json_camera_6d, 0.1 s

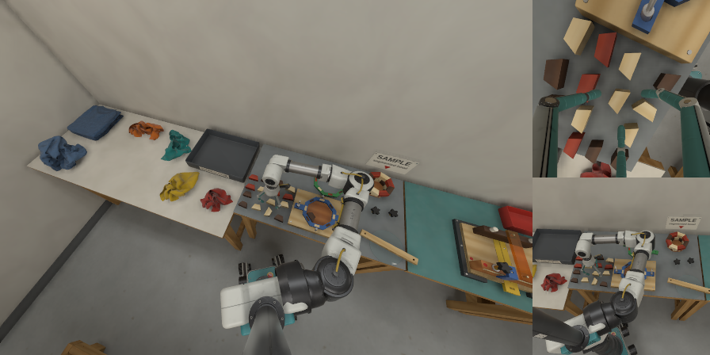R 30 136 1068, 1 50 87, -43 79 -45, 84, tips 0 -49 200, 42 24 200, -42 24 200. Base. Camera 1047, 0 -50 -87
{"arm": {"position": [0.030, 0.136, 1.068], "rotation": [0.905, 0.363, -0.222, -0.425, 0.786, -0.448], "gripper": 0.084, "thumb": [0.000, -0.049, 0.200], "index": [0.042, 0.024, 0.200], "middle": [-0.042, 0.024, 0.200]}, "base": [0.000, 0.000, 0.000]}

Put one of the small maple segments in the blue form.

{"arm": {"position": [0.029, 0.140, 1.077], "rotation": [0.909, 0.360, -0.208, -0.416, 0.791, -0.449], "gripper": 0.084, "thumb": [0.000, -0.049, 0.199], "index": [0.041, 0.024, 0.200], "middle": [-0.041, 0.024, 0.200]}, "base": [0.000, 0.000, 0.000]}
